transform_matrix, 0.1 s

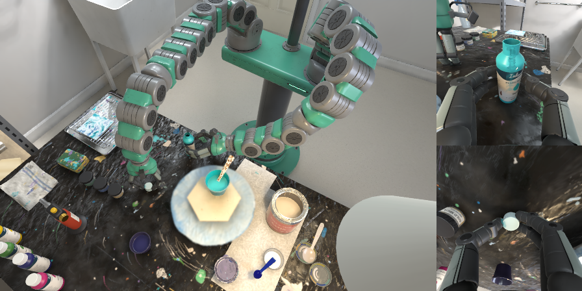R 870 -82 781, 15 3 -99, -75 65 -10, 19, tips 0 -17 145, 12 18 146, -12 19 146. L 660 -50 822, 42 -87 -28, -90 -43 0, 33, tips 0 25 145, 12 -24 146, -12 -25 146. Camera 1022 360 1592, -45 -34 -83, -59 81 -1
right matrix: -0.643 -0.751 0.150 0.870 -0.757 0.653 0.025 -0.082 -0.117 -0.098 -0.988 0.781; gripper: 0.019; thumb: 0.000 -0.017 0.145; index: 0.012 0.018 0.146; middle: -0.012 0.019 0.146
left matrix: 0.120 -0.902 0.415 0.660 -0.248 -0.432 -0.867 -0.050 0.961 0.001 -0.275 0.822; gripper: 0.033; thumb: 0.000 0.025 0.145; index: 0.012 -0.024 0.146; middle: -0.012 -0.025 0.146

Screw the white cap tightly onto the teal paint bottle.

right matrix: -0.643 -0.751 0.150 0.870 -0.757 0.653 0.025 -0.081 -0.117 -0.098 -0.988 0.781; gripper: 0.004; thumb: 0.000 -0.002 0.139; index: 0.012 0.006 0.142; middle: -0.012 0.007 0.142
left gripper: 0.018; thumb: 0.000 0.008 0.139; index: 0.012 -0.011 0.142; middle: -0.012 -0.012 0.143
